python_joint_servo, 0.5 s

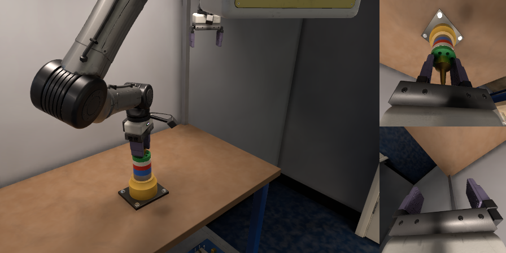R joints 81 14 -100 98 -101 80 -94, 460 19 438, 0 0 -100, 0 100 0, 94. L joints -33 34 -16 118 19 -76 89, 171 300 176, 0 -1 -100, -87 49 0, 38. Torso joints 732. Base. Camera -655 354 647, 87 -22 -43, -24 -97 2
right.servo_j([1.410, 0.251, -1.739, 1.715, -1.758, 1.389, -1.647])
right.gripper.move(0.094)
left.servo_j([-0.569, 0.594, -0.271, 2.052, 0.334, -1.320, 1.552])
left.gripper.move(0.038)
torso.move(0.732)
base.move(0.000, 0.000, 0.000)

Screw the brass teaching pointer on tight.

left.servo_j([-0.615, 0.166, 0.072, 2.052, 0.178, -1.444, 2.255])
